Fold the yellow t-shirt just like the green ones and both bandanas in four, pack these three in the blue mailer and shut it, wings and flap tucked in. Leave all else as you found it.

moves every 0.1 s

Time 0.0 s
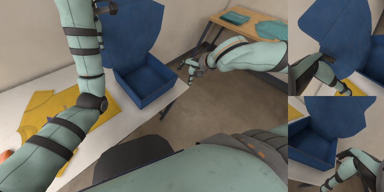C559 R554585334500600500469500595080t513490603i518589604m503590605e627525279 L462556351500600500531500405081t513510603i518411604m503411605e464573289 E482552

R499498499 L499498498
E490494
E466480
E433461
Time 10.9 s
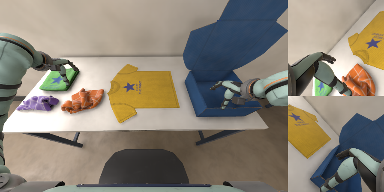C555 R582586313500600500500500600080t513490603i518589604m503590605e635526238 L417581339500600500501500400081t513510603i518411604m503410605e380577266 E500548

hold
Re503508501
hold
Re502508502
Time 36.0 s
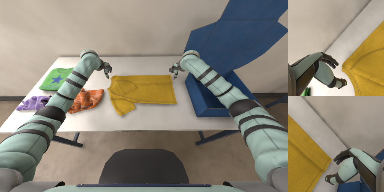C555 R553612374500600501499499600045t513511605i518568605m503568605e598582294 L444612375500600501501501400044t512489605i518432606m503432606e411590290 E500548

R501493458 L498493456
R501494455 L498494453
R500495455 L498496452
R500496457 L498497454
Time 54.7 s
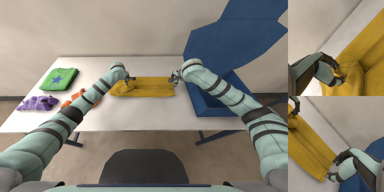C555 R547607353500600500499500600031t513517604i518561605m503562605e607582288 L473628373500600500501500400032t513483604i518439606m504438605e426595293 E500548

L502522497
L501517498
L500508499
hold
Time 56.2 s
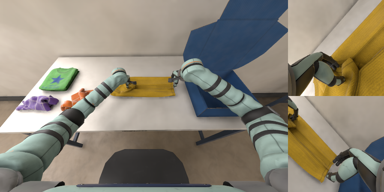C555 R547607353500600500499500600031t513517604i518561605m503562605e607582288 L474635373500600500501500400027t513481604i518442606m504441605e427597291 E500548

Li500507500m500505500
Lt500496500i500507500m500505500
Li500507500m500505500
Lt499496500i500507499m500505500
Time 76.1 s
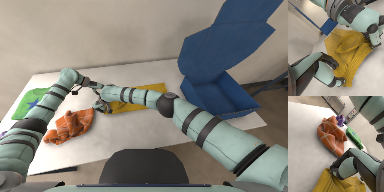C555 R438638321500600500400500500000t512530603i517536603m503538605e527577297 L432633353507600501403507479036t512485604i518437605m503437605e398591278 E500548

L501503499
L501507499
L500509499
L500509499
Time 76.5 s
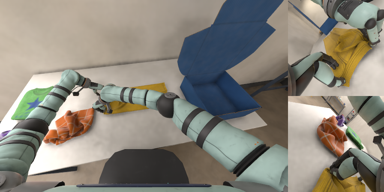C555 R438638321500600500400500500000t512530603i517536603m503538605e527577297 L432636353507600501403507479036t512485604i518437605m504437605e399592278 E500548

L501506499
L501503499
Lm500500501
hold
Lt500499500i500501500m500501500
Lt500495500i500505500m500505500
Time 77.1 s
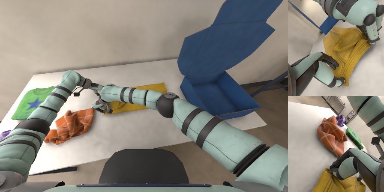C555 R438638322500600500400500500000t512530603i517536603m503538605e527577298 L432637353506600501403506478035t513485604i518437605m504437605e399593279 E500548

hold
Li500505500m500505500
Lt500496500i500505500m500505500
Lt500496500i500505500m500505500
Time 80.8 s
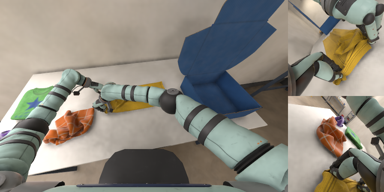C555 R440634322500600500400500500000t512531603i517536603m503538606e531573300 L434634353507600501403507479000t512471605i518459605m503459605e399592278 E500548

R515477500e517480514 L515476502
R518478500e518483513 L517478502
R520480501e520487512 L519480503
R520482502e521490510 L520482503
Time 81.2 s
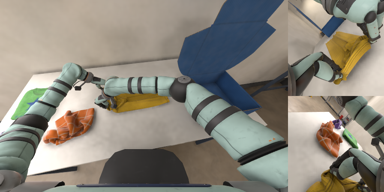C555 R447625323500600500400500500000t512531603i517536603m503538606e539565307 L441625355506600501403506478000t512471605i519459605m503459605e399589281 E500548

R517487502e518493506 L518487502
R513491501 L513491501
R508495499 L507495500
hold
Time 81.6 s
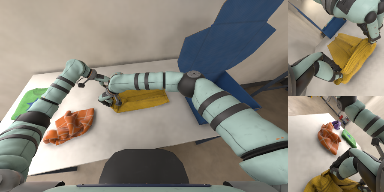C555 R452622323500600500400500500000t512531603i517536603m503538606e545562309 L446622356506600501403506479000t512471605i519459605m503459605e400588283 E500548

L501498499
hold
hold
hold
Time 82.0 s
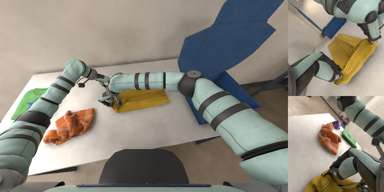C555 R452622323500600500400500500000t512531603i517536603m503538606e545562309 L446622356507600501403507479000t512471605i519459605m503459605e401588284 E500548

R506494500 L505494500
R511488501 L511488501
R516483501 L516483502
R520480502 L519480502
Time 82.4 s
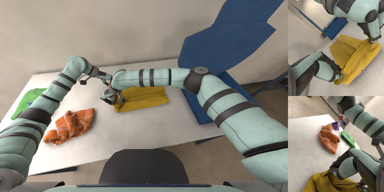C555 R456618324500600500400500500000t512531603i517536603m503538606e550560311 L450618357507600501403507478000t512471605i519459605m503459605e402586286 E500548

R522478502 L522477502
R524476502 L524475503
R525474503 L525474504
R525474503 L525474503
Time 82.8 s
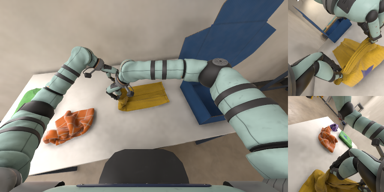C555 R467606326500600500400500500000t512531603i517536603m503538606e560553313 L461606359506600501403506478000t512471605i519459605m503459605e405582291 E500548

R525474503 L525474503
R524474503 L524474503
R523477502 L522476503
R521479501 L520479502
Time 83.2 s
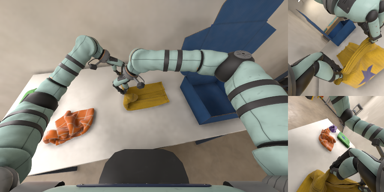C555 R477596328500600500400500500000t512531603i517536603m503538606e570547313 L471596361506600501403506478000t512471605i519459605m503459605e410576297 E500548

R517483501 L517483501
R512487501 L512486501
R506492500 L506492500
L502497499
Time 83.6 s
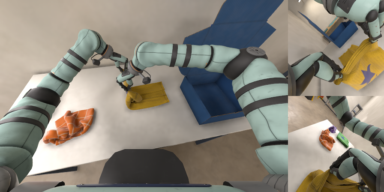C555 R481592328500600500400500500000t512531603i517536603m503538606e575544312 L475592361506600501403506478000t512471605i519459605m503459605e412573300 E500548

hold
hold
R501499499
hold
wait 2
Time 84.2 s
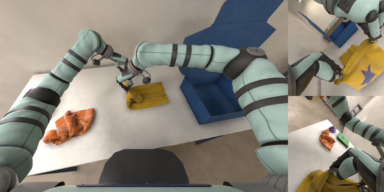C555 R481592328500600500400500500000t512531603i517536603m503538606e575544312 L475592361507600501403507478000t512471605i519459605m503459605e412573300 E500548

R495502498 L495502498
R489505497 L489505497
R483509495e484504502 L483509496
R479512494e480505502 L479511495
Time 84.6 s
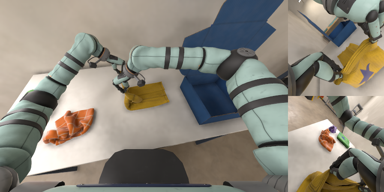C555 R476595327500600500400500500000t512531603i517536603m503538606e571545313 L470595360507600501403507478000t512471605i519459605m503459605e409575298 E500548

R477515494 L477514494
R475516494 L476517493
R475518495 L475518494
R476519494 L476518494
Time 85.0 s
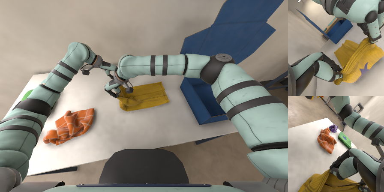C555 R465604326501600499400501500000t512531603i517536603m503538606e560550313 L459604358507600501403507478000t512471605i519460605m503459605e404579292 E500548

R477519494 L477519494e493513488
R478520495 L478519495
R479521495 L478520495
R480521494 L479521495
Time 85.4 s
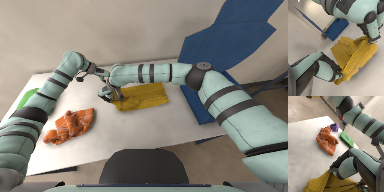C555 R455613324501600499400501500000t512531603i517536603m503538606e549556311 L448613356507600501403507479000t512471605i518460605m503459604e400584286 E500548

R480522494 L480522495
R480523495 L480522495
R481524495 L480523495
R482524495 L481523495
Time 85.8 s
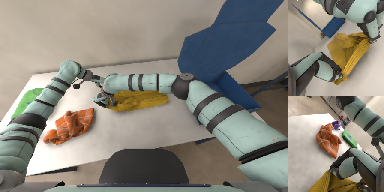C555 R445624322501600499400501500000t512531603i517536603m503538606e539563308 L439624354507600501403507479000t512471605i518460605m503459604e398588281 E500548

R484523495e477511488 L484522495
R486521495e478506488 L486520496
R490517497e482508489 L489516497
R493512498 L492511497
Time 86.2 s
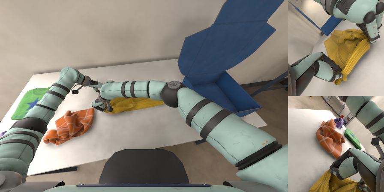C555 R440632321500600499400500500000t512531603i517536603m503538606e530567303 L434632353507600501403507479000t512471605i518460605m503459604e398591278 E500548

R497505498 L497505498
R500500498
hold
hold
hold
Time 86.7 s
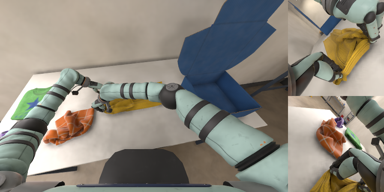C555 R439634321500600500400500500000t512531603i517536603m503538606e529569301 L432634353507600501403507479000t512471605i518460605m503459604e398591278 E500548

Rt505529485i497481487m502488492
R500498498500501500500t504522491i498490494m501495495
R499498497500503500500t502504499i500507501m500512501
R499498496500503500500t501490502i501520502m500518500
R500499496501503500500t501486502i500520502
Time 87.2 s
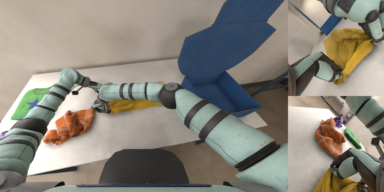C555 R438634320500600500400500503002t512532603i518545605m502548606e528568301 L432634353507600501403507479000t512471605i518460605m503459604e398591278 E500548

R499499496501504501500t501486502i499516500m501512499
R499498496500504501500t500494500i499506499m501505499
R499498497500503500500
R500498497500502500500
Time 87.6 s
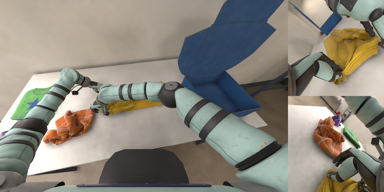C555 R437634319500600500400500508027t513520604i517559605m503559605e528567302 L432634353507600501403507479000t512471605i518460605m503459604e398591278 E500548

R500498497500502500500
hold
hold
hold
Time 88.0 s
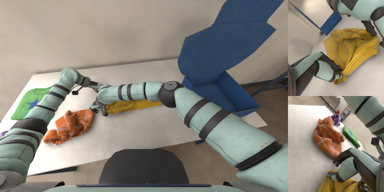C555 R437634318500600500400500510027t513520604i517559605m504559605e528566302 L432634353507600501403507479000t512471605i518460605m503459604e398591278 E500548

R502491498500503500500t500498500i500502500m500503500
R503483497500507500500
R505477497500509500500
R507473496500511500500 Li495524485
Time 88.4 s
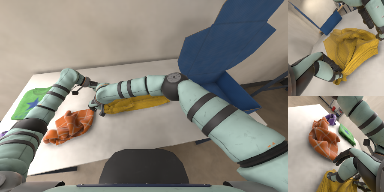C555 R438627318500600500402500521031t512518604i517561605m503562605e529560304 L433634353507600501403507479000t512471605i518460605m503459604e398591278 E500548

R510474496500514500500
R513478496500515500500e507471506
R516482497500515500500
R519485499500514500500
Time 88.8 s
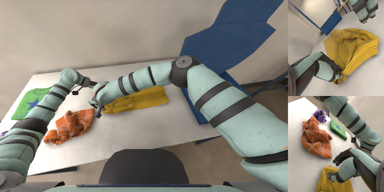C555 R444618317500600501409499542031t512518604i517561605m504562605e533547308 L432634353507600501403507479000t512471605i518460605m503459604e398591278 E500548

R523488500499514500500
R527489500499514500500
R531489501500514499500
R535490502500514499500
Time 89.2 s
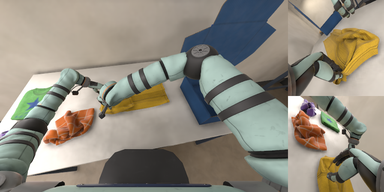C555 R456614318500600501420499560031t512518604i517561605m504562605e542541311 L432634353507600501403507479000t512471605i518460605m503459604e398591278 E500548

R539492502500514500500
R543493503499514499500e529487504
R547494505499514499500
R549495505500514499500
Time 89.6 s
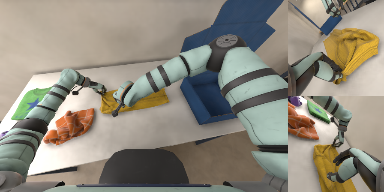C555 R475611320499600501435499576031t512518604i517561605m504562605e556536313 L432634353507600501403507479000t512471605i518460605m503459604e398592278 E500548

R549497505500513499500
R545497505499511499500
R538498505499509499500
R529499504499507499500e520495497
